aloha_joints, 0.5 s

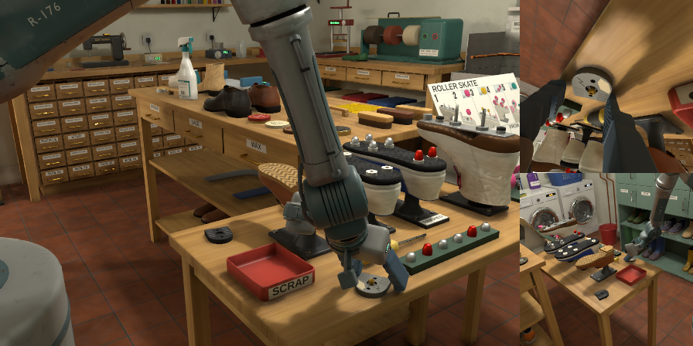R joints 40 53 109 109 28 -148, 572 -309 19, 62 7 -78, -6 100 4, 62. Torso joints 176. Camera -144 -575 447, 79 53 -31, 55 -84 -3
[0.698, 0.919, 1.896, 1.911, 0.496, -2.577, 0.69, 0.176]

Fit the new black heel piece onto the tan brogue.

[0.617, 0.744, 2.087, 1.901, 0.481, -2.542, 0.76, 0.176]
